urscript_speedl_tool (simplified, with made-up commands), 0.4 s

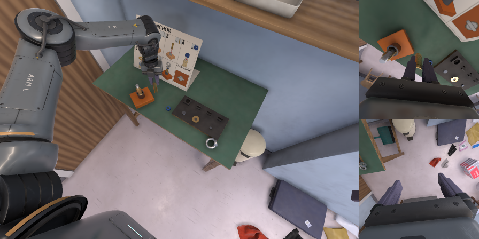R 523 442 -56, 0 100 2, 85 1 -53, 94. L -133 626 502, -2 100 -5, 100 2 -5, 21. Base. Head 33 66. Camera 775, 0 91 41, 100 0 0

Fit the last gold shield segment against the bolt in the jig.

right: speedl(in_tool([0.000, 0.000, 0.000, 0.00, 0.00, 0.00]), a=5)
right: rq_move(0)
left: speedl(in_tool([0.038, -0.098, -0.003, 0.01, 0.01, 0.70]), a=5)
left: rq_move(212)
set_base([0.000, 0.000, 0.000])
set_head([0.00, 0.00])
